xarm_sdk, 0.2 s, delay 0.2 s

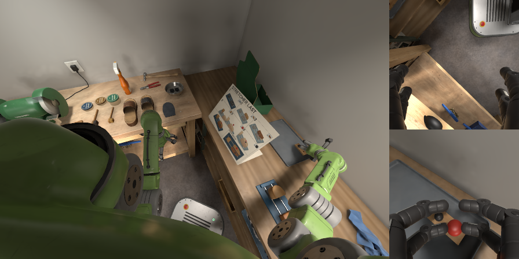R 703 -500 866, 75 -14 -64, -18 -98 0, 12, tips 18 -14 131, 18 14 130, -18 17 132, -18 -16 132. L 351 298 920, 5 -6 -100, -99 9 -5, 126, tips 18 74 147, 18 -74 147, -18 -74 147, -18 74 147. Base. Camera 100 25 1588, 52 21 -83, 37 -93 0
right.set_servo_cartesian([702.8, -500.1, 865.7, 179.9, -50.0, -10.3])
right.set_gripper_position(79)
right.move_thumb(18.4, -14.0, 130.6)
right.move_index(18.4, 13.8, 130.5)
right.move_middle(-18.4, 17.0, 131.8)
right.move_ring(-18.4, -16.5, 131.8)
left.set_servo_cartesian([350.8, 298.3, 919.7, -177.0, -3.1, -95.1])
left.set_gripper_position(850)
left.move_thumb(18.4, 74.0, 146.6)
left.move_index(18.4, -74.1, 146.5)
left.move_middle(-18.4, -74.1, 146.5)
left.move_ring(-18.4, 74.1, 146.5)
base.move(0.0, 0.0, 0.0)

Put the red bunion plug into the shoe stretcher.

right.set_servo_cartesian([639.2, -491.6, 909.4, 179.8, -49.9, -7.4])
right.set_gripper_position(80)
right.move_thumb(18.4, -13.9, 130.6)
right.move_index(18.4, 14.1, 130.6)
right.move_middle(-18.4, 6.9, 126.7)
right.move_ring(-18.4, -7.5, 126.8)
left.set_servo_cartesian([350.4, 298.5, 919.9, -177.0, -3.2, -95.1])
base.move(0.1, 0.0, 0.0)
